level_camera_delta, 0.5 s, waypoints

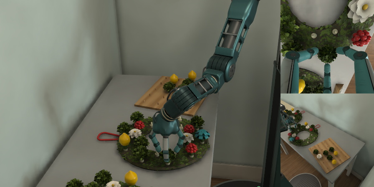R 45 775 1056, 0 100 0, 80 0 -60, 55, tips 0 -35 152, 31 18 152, -31 18 152. Base. Camera 1695, -3 45 89, 100 7 0

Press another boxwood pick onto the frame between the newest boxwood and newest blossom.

R480462569500510500506t500497500i502501500m498501500 B500500500
